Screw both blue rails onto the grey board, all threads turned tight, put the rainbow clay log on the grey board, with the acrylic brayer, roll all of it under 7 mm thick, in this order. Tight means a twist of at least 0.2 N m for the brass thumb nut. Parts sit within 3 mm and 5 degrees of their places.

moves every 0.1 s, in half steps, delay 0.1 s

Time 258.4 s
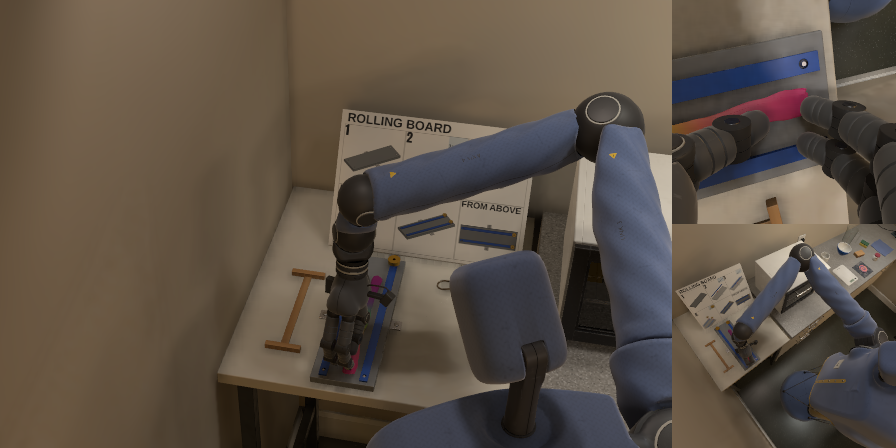C538 R507861612496598480455481413022t500477677i515522678m485521679e613735616

R495500479
R493500474
R493500474
R493500474
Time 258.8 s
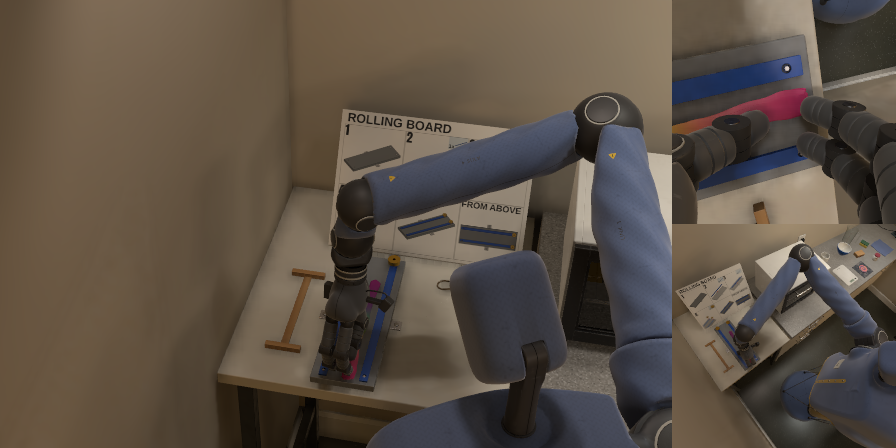C538 R506861607496598481455481413022t500477677i515522678m485521679e612736616

R493500472e497502501
R493500472e496502501
R492500476500500500500e496502501
R493500478506500500500
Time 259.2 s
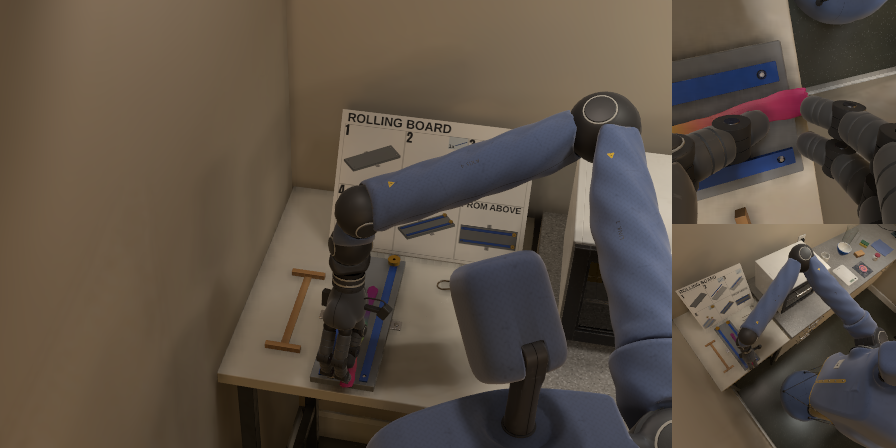C538 R505861603496598481455481413022t500477677i515522678m485521679e611735616

R494502481516500497500t500500499
R494504483525500494500
R493506485532500493500
R494506487537500492500
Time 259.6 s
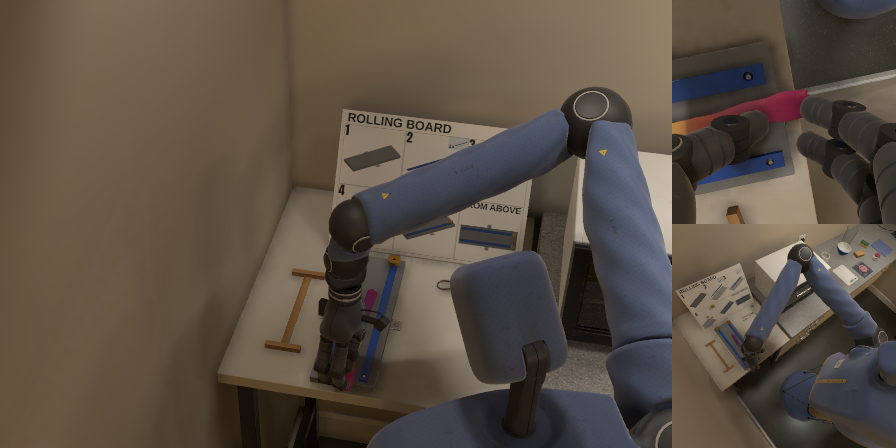C538 R505863600499600497455497411022t500477676i515522678m485521679e603730614

R496506488538500490500
R496506488537500492500e417464470
R495506490534500493500t500500501
R496504492528500493500
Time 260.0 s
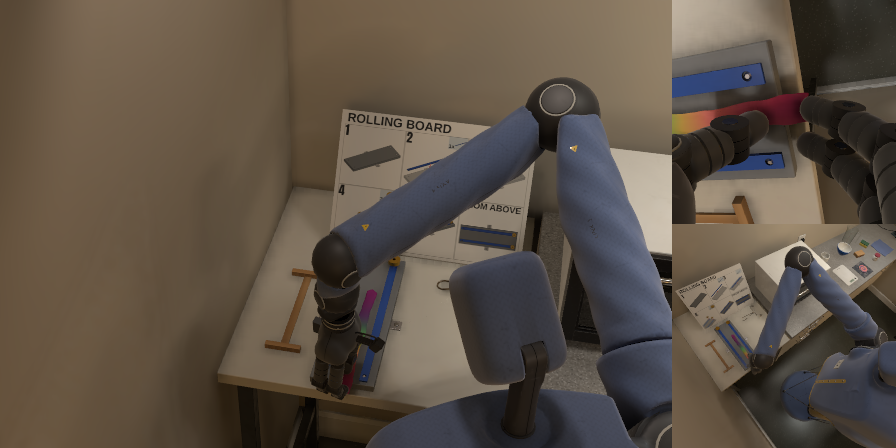C538 R504864599504597523455522413022t500477676i515521678m485521679e587722607

R498504493521500495500
R499502496512500496500t500501500i500500499
R499500497503500499500
R499496502489500502500
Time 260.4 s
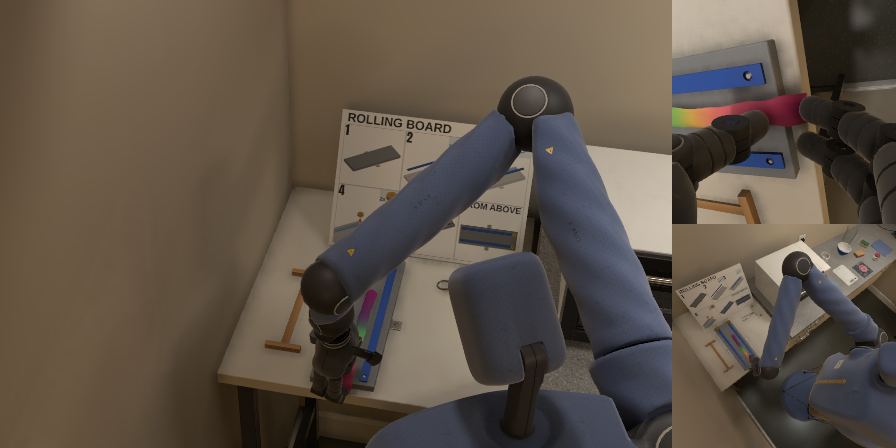C538 R504864598507594532456532416022t500477677i515521678m485521679e580721605

R501492504475500506500i500501500
R502492507465500509500
R504492508463500508500i500501501
R504492508463500508500e583538530
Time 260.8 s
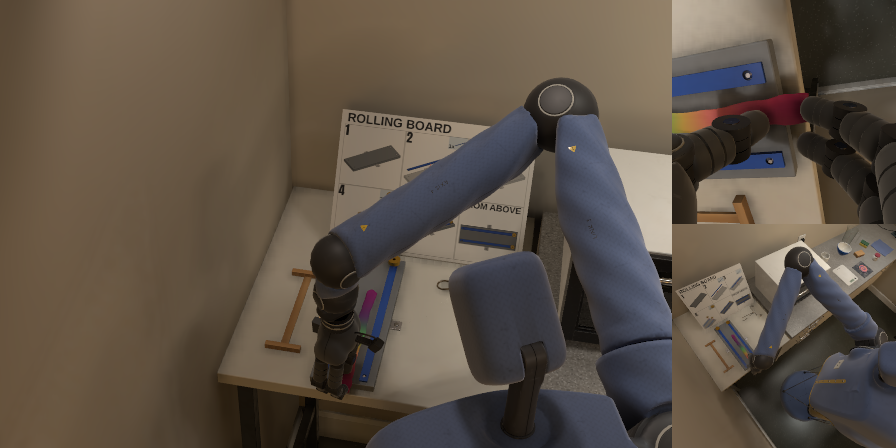C538 R505863599502599511455511411021t500478676i515522678m485521679e595726611

R501490509462500510500e578540526
R499492508461500509500i500499500e571546526
R499494508463500508500e559548524
R501496504476500506500e537536516
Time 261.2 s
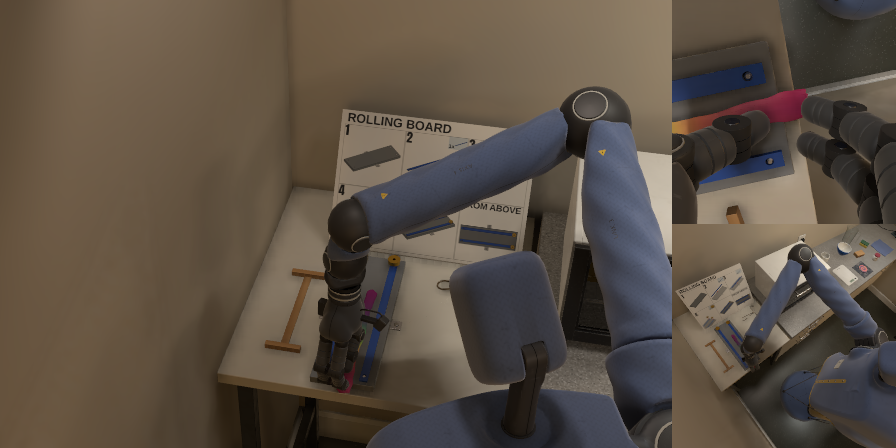C538 R505862600497599488455488411021t500478676i515522678m485521679e606732614

hold
Rt500499501
Rt500498501
hold
